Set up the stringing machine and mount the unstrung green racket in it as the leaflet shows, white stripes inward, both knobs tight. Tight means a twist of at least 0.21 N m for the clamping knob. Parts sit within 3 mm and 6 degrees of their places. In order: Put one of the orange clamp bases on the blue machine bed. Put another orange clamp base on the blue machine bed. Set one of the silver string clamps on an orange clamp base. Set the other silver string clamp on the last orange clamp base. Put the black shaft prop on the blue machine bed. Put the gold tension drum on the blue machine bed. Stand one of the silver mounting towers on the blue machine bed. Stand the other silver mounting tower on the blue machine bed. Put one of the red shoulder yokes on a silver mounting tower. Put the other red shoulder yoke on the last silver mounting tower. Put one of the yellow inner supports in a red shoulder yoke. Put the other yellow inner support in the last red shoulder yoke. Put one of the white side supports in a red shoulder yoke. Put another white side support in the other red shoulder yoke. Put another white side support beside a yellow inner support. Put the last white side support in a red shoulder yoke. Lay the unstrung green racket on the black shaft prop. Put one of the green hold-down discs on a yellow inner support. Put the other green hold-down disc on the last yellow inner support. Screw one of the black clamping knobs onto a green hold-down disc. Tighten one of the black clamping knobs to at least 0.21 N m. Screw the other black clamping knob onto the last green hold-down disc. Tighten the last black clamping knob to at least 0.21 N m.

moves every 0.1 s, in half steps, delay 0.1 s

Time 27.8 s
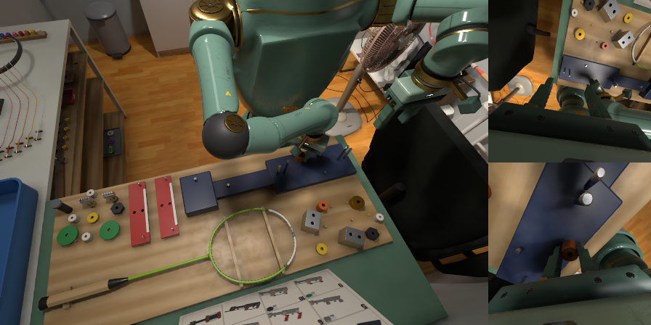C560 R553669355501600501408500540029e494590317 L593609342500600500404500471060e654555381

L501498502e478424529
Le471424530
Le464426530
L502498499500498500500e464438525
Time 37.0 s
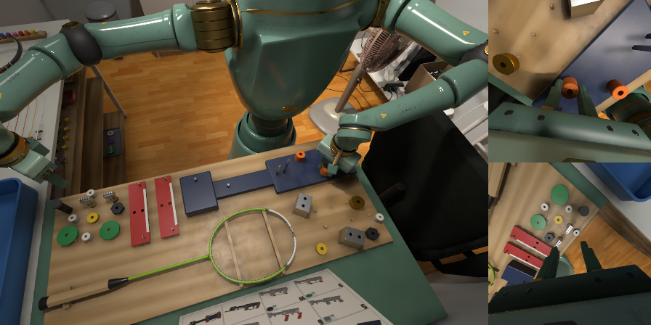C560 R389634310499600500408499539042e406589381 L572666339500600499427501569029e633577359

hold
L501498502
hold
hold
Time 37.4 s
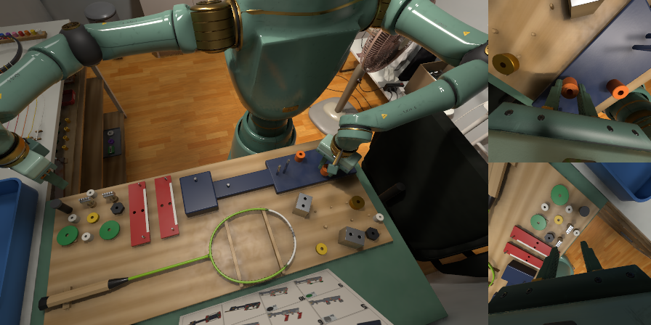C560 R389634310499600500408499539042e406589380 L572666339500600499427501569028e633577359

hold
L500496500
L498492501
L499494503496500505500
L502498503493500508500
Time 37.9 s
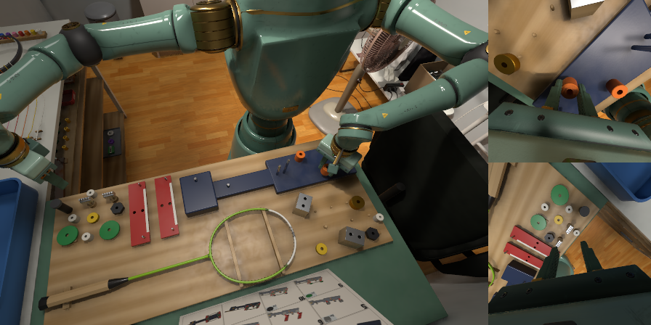C560 R389634310499600500408499539042e406589380 L572665339499600498427501569028e633576359

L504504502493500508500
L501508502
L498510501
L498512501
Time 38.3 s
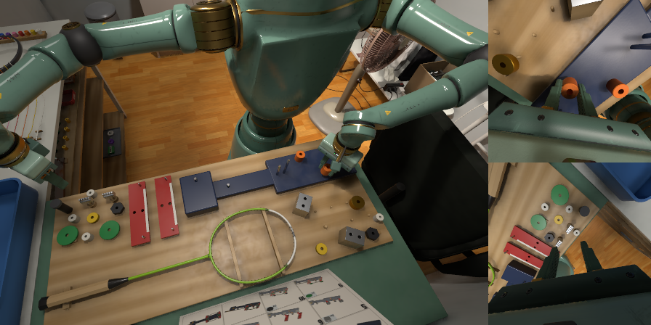C560 R389634310499600500408499539042e406589380 L573666339496600495427500569028e636578360

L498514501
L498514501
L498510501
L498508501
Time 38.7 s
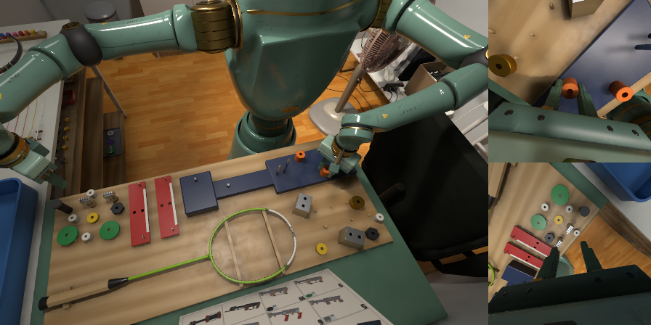C560 R389634310499600500408499539042e406589380 L573669339496600495427500569028e636580360

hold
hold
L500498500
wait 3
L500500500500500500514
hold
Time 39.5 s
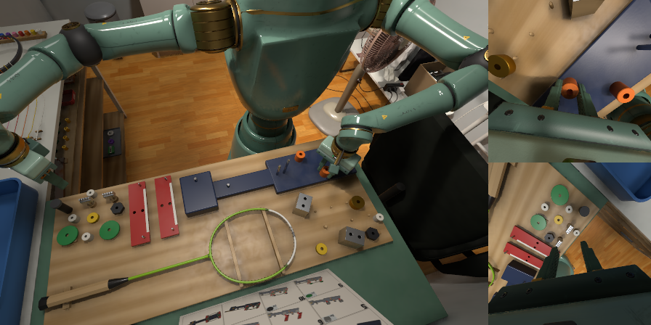C560 R389634310499600500408499539042e406589380 L573670339496600495427500569028e636580360

hold
hold
L499498503
R500514500500510500500 L499478503
R498534501500526500488 L500452500
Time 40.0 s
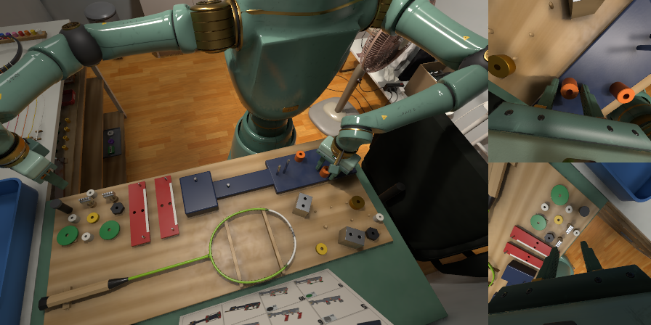C560 R389634310499600500408499540042e406589380 L573669339496600496427500569042e636579360

R498554501500546500500 L503426501499500498500
R499566503500562500500 L504408502501500497500
R501574502501570502500 L509398504
R501574502499572503500e502518499 L515396505503500498500
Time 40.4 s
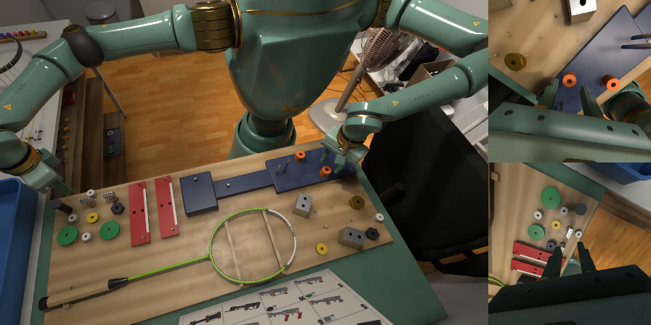C560 R389646310500600501428499570030e406591381 L573653339496600495427501569042e638566363

R500564500498562501500e503518501 L522398506
R500554500498546501500 L530398508503500498500
R499538503498528501500 L539402512
R500518500498514501500 L549408513502500496500
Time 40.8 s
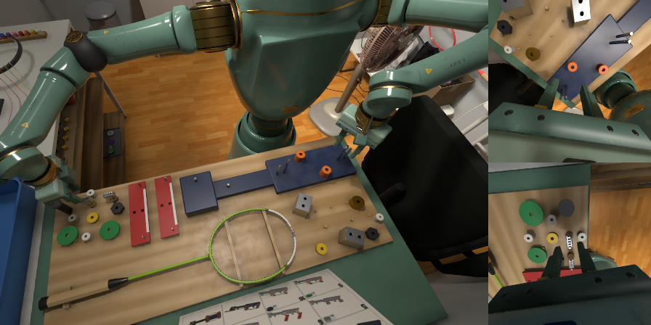C560 R389659310499600501461499592030e407593380 L578632340497600496427500569042e643553372

R501506502500506500500 L563418517
L574428520503498498500
L584440521505498497500
R500498500 L590448524
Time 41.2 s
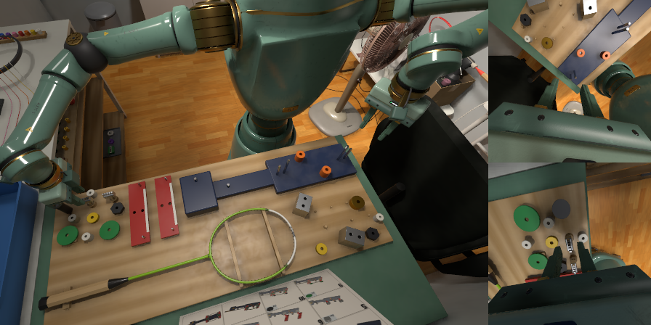C560 R389661310499600501465499594030e407593380 L591615344498600497427501568042e653547386

L594456527502500496500
L594462527
L579478521503500498500
L556498514
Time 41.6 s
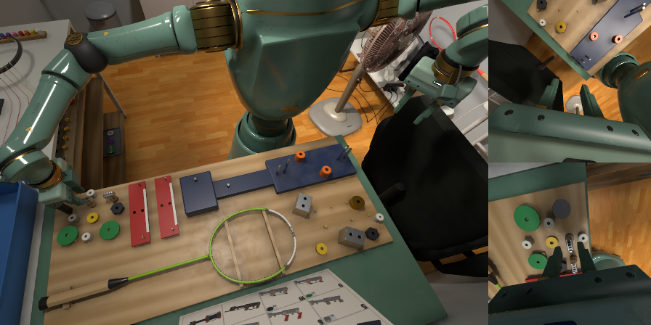C560 R389661310499600501465499594030e407593379 L610607349500600498427501568042e663548401

L535508508
L516506504501500497500
hold
hold
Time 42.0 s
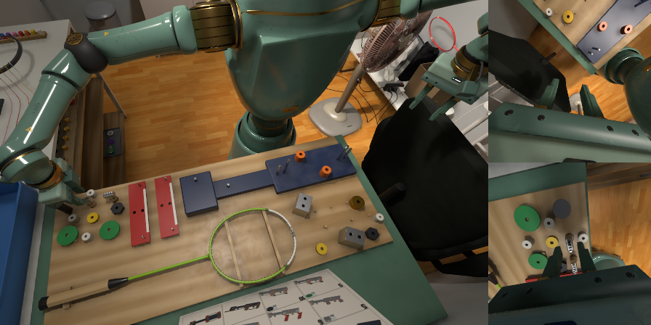C560 R389661310499600500465499594030e407593379 L616608351500600500427501568042e665550404

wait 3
L501498502
hold
hold
R498518501e501492497
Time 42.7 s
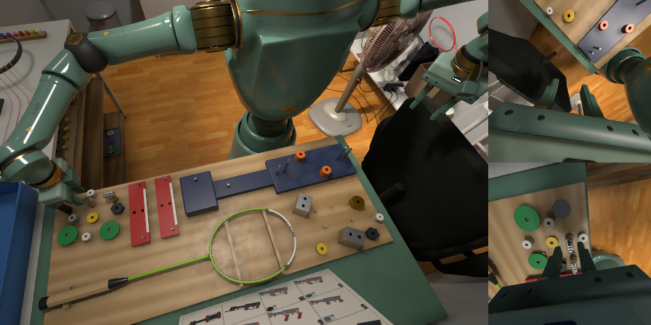C560 R389661310499600501465499594030e407593379 L616608351501600500427501568042e665550404

R497538499498500501500e500484488 L500500500
R497542499e502484487
R500532500e501488486
R500516500
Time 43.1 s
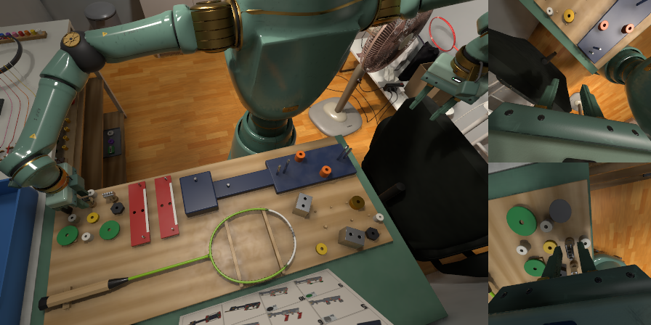C560 R389669310499600500465500594030e407590377 L616608351501600500427501568042e665550404

hold
R500500500
R501500502500500500470
hold
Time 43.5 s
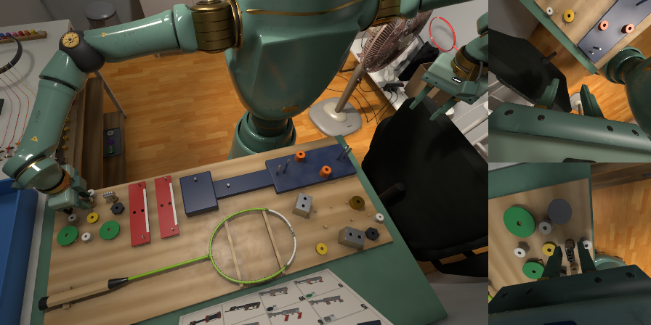C560 R389670310499600500465500594015e407590376 L616608351501600500427501568042e665550404

hold
hold
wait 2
R500480500
R504458502500498500500
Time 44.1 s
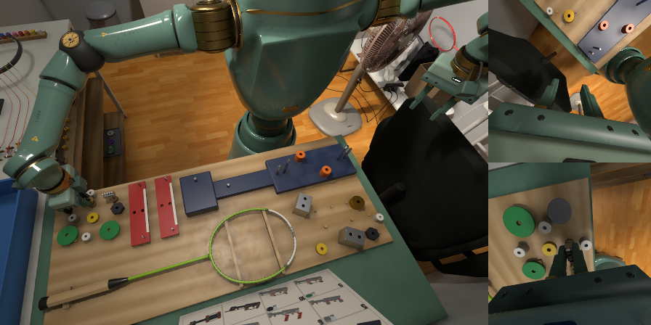C560 R389668310499600500465500594013e407590377 L616608351501600500427501568042e665550404

R524434505500490500500
R546422508500482500500
R578426511502468499500
R603438515502456499500
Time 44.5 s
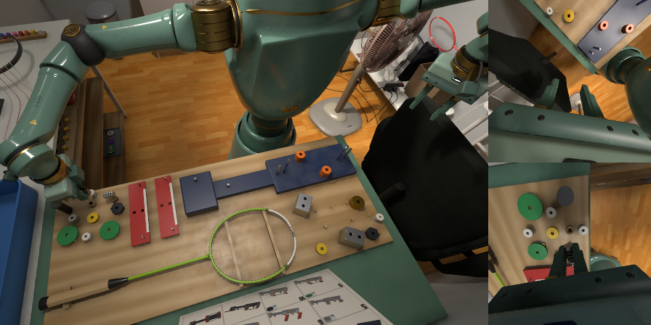C560 R397654312499600499453500588013e406590384 L616608351501600500427501568042e665550404

R621454518502448499500
R627466519503442498500
R631476519502438496500e498496497
R633480518502436496500e501500486
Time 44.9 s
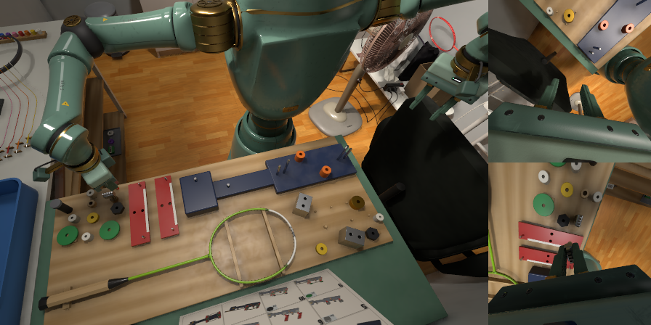C560 R423646316498600500422499563013e405588387 L616608351501600500427501568042e665550404

R631486519501434497500e503498473
R634490520501432497500e506492458
R634492520501432497500
R634494520502432499500
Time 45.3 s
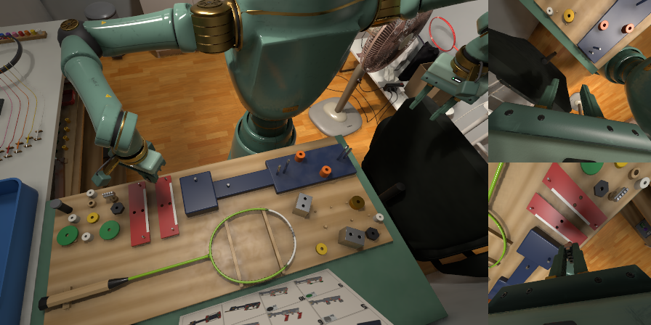C560 R450644320499600499402499520013e406587379 L616608351501600500427501568042e665550404

R632498521502430499500
R635500522501430497500
R634502520501430497500
R634502520501430497500e560474384
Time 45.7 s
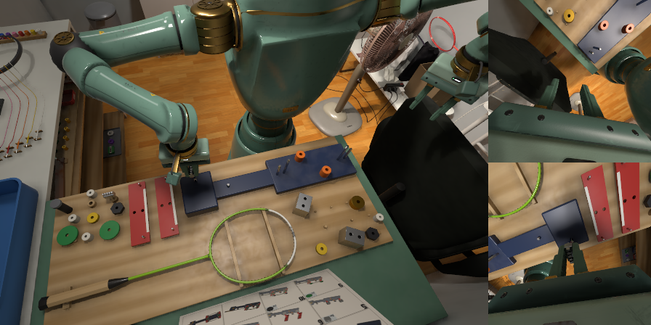C560 R477644325499600499404499471013e413583359 L616608351501600500427501568042e665550404

R635502522501430497500
R634500520501430497500
R633504523502430499500
R635504522502430499500
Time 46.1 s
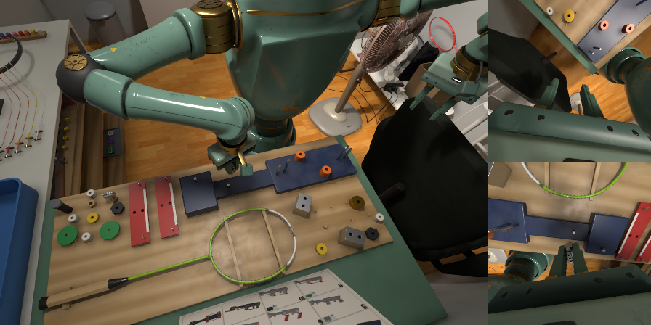C560 R504644329499600499430499429013e432579335 L616608351501600500427501568042e665550404

R635502522501432497500
R635502522501432497500
R635502522501432497500
R633504523501434497500
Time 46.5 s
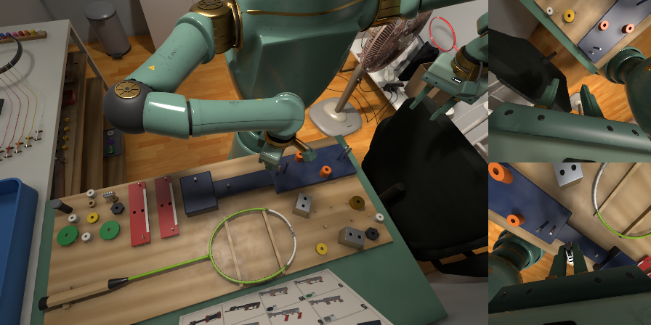C560 R531645334499600500471500404013e461577320 L616608351501600500427501568042e665550404

R632506521501438497500
R632510521501440497500
R629516520499444498500
R622524520499452498500
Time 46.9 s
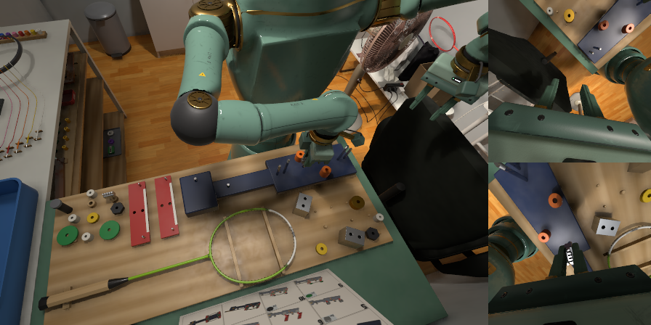C560 R558647338500600500513500401013e490577317 L616608351501600500427501568042e665550404

R594534515499468498500
R562538511501482497500
R534530506501490497500
R515516503
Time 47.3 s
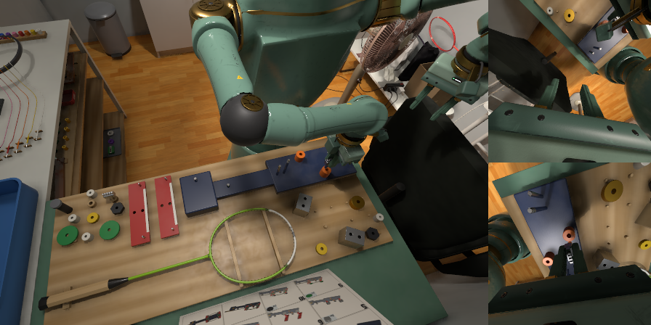C560 R572654341500600501529500404013e505581319 L616608351501600500427501568042e665550404

R505506501
hold
hold
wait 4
R498500501
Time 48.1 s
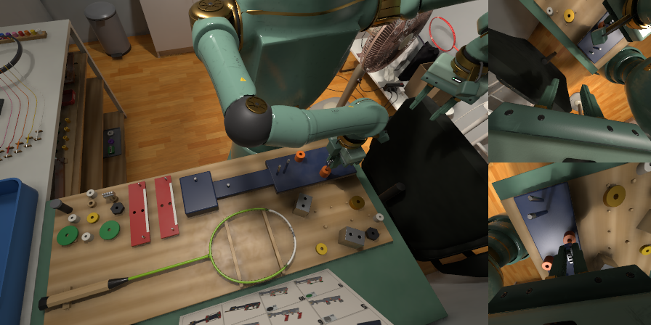C560 R573655341501600500530500405013e505582319 L616608351501600500427501568042e665550404

R494504501499500498500
R491506501
R491508501501500497500
R496508500
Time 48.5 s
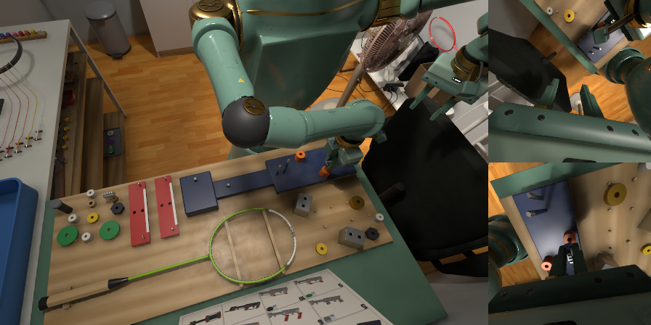C560 R572656341502600500530500405013e503583319 L616608351501600500427501568042e665550404

R498510501
R500510500
R500514500
R500500500
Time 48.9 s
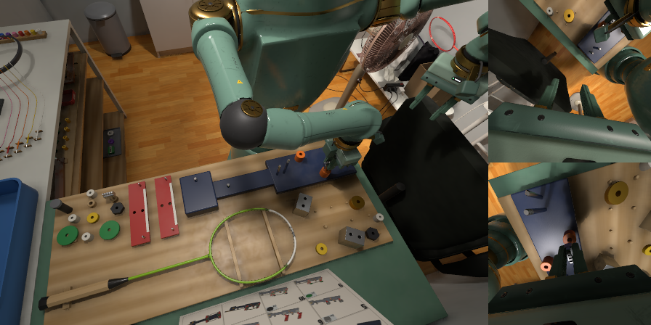C560 R572657341502600500530500405013e503584319 L616608351501600500427501568042e665550404

hold
hold
hold
hold
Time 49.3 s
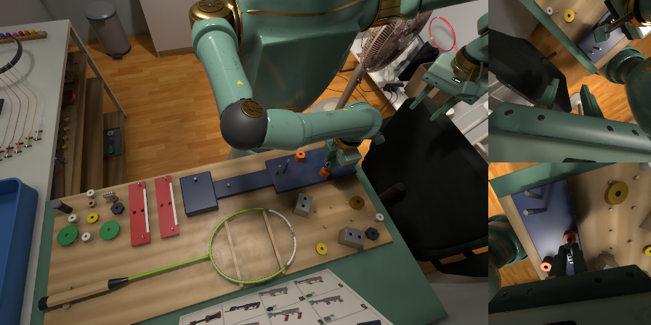C560 R572657341502600501530500405013e503583319 L616608351501600500427501568042e665550404

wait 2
R501496502
R500494500
R500494500498500501500
R498498501497500502500
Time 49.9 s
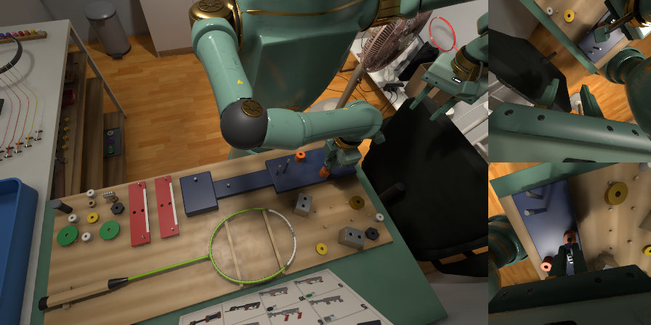C560 R572656341502600501530500405013e503583319 L617608351501600500427501568042e665550404

R499504503
R498508501
R498512501
R498514501
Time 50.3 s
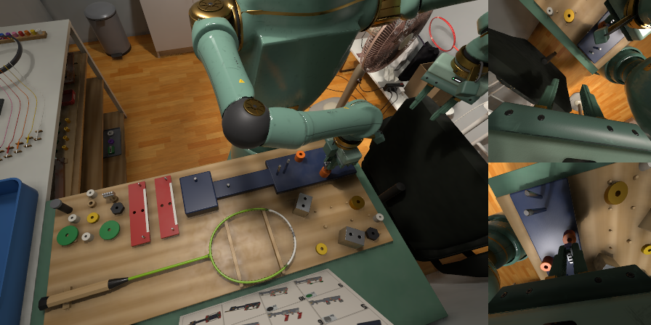C560 R572657341501600499530499405013e504583319 L616608351501600500427501568042e665550404

R500500500
hold
hold
hold
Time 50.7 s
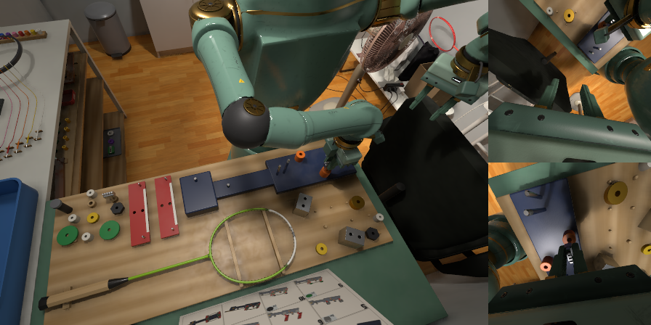C560 R572657341501600499530499405013e504583319 L617608351501600500427501568042e665550404

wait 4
R498502501
R498504501
hold
hold
R498506501
hold
hold
R498504501
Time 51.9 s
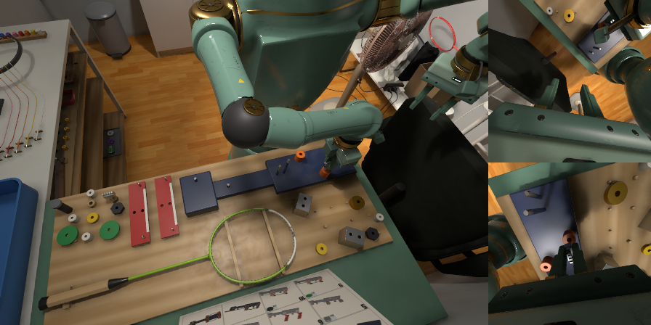C560 R572657341502600499530498405013e504583319 L616608351501600500427501568042e665550404

R499504503501500502500
hold
R500504500
hold
R500506500
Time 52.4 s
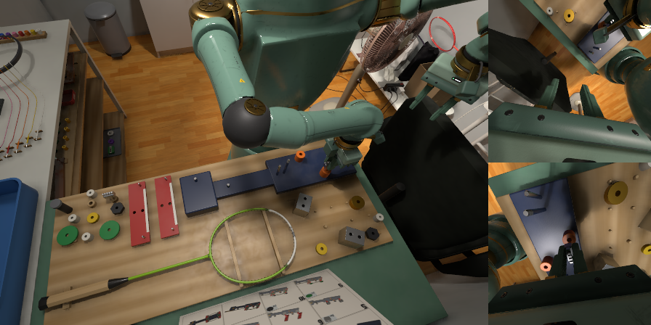C560 R572657341501600499530499405013e504583319 L616608351501600500427501568042e665550404

R497506499
R496504498
hold
R496506500
R496506500498500501500
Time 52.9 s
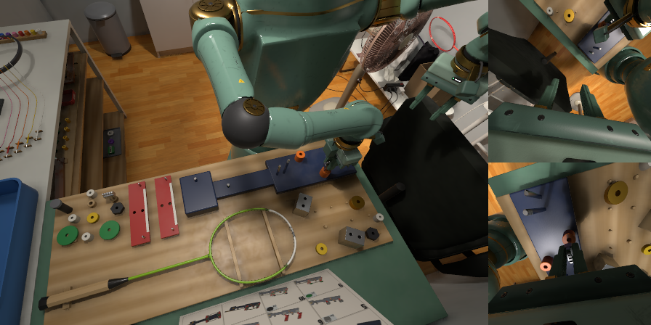C560 R572657341501600500530499405013e504583319 L617608351501600500427501568042e665550404

R495504503
hold
R498506504
R500506504
